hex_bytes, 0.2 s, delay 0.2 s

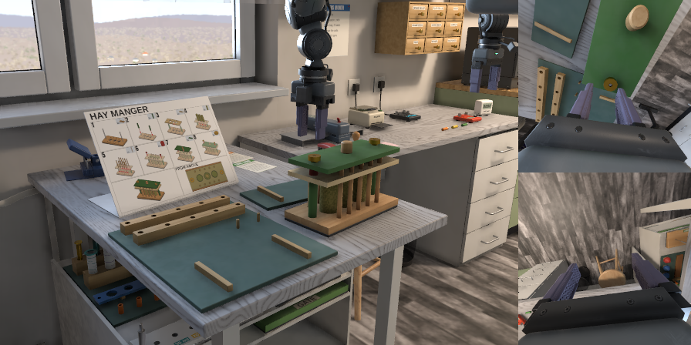R 728 211 1574, 0 100 0, -81 0 -58, 94. L 126 262 1145, 0 100 0, 76 0 -65, 42. Base. Camera 1253, 0 30 95, 100 0 0

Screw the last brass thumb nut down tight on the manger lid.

80080080080080080000085C67D7977F77EF801001800800800
